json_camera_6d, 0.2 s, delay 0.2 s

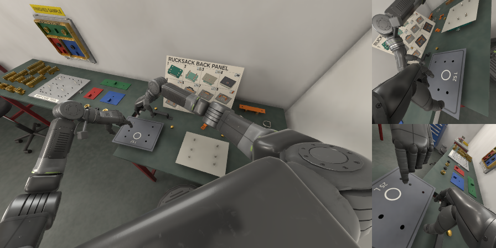R -236 -54 719, -2 67 74, -97 -18 14, 47, tips 15 5 125, 15 89 125, 6 44 74, -10 40 66, -22 39 60. L -321 27 626, -4 52 86, -88 38 -27, 47, tips 15 -4 124, 15 -89 125, 6 -44 74, -10 -40 66, -22 -39 60. Base. Head -23 55. Camera 1464, 0 -57 -82
{"right": {"position": [-0.236, -0.054, 0.719], "rotation": [-0.229, 0.719, -0.656, -0.973, -0.185, 0.136], "gripper": 0.047, "thumb": [0.015, 0.005, 0.125], "index": [0.015, 0.089, 0.125], "middle": [0.006, 0.044, 0.074], "ring": [-0.010, 0.040, 0.066], "little": [-0.022, 0.039, 0.060]}, "left": {"position": [-0.321, 0.027, 0.626], "rotation": [0.468, 0.766, -0.441, -0.883, 0.384, -0.269], "gripper": 0.047, "thumb": [0.015, -0.004, 0.124], "index": [0.015, -0.089, 0.125], "middle": [0.006, -0.044, 0.074], "ring": [-0.010, -0.040, 0.066], "little": [-0.022, -0.039, 0.060]}, "base": [0.000, 0.000, 0.000], "head": [-0.399, 0.959]}

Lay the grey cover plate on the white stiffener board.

{"right": {"position": [-0.237, -0.054, 0.720], "rotation": [-0.223, 0.724, -0.653, -0.974, -0.184, 0.128], "gripper": 0.047, "thumb": [0.015, 0.004, 0.125], "index": [0.015, 0.089, 0.126], "middle": [0.006, 0.044, 0.075], "ring": [-0.010, 0.040, 0.066], "little": [-0.021, 0.039, 0.060]}, "left": {"position": [-0.294, 0.078, 0.606], "rotation": [-0.002, 0.877, -0.481, -1.000, -0.002, 0.001], "gripper": 0.047, "thumb": [0.014, -0.004, 0.125], "index": [0.015, -0.089, 0.125], "middle": [0.006, -0.043, 0.074], "ring": [-0.010, -0.040, 0.066], "little": [-0.021, -0.039, 0.060]}, "base": [0.000, 0.000, 0.000], "head": [-0.398, 0.959]}
